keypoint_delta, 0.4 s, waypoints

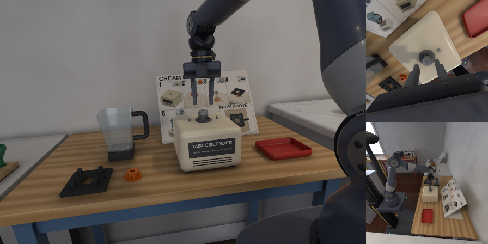R 57 135 655, 0 100 -1, 99 0 -16, 40. Camera 335, -2 29 96, 100 5 0

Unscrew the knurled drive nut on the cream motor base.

R500527500499501500499501500
